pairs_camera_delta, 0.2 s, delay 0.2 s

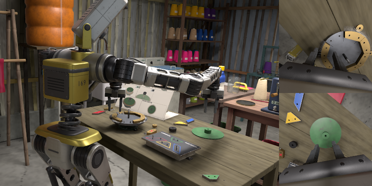R 382 95 1472, -6 97 22, 100 6 -4, 42. L -137 90 1522, -6 97 22, 100 6 -2, 49. Base. Camera 534, 6 -97 -22

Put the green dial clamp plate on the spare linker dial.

R: position x=+0 y=+0 z=+0 rotation rx=+0.1 ry=+0.0 rz=+0.0 | L: position x=+10 y=-41 z=+85 rotation rx=+0.4 ry=-7.3 rz=-1.7 grip=+1 | base forward=+0 left=+0 turn_left=+0.0
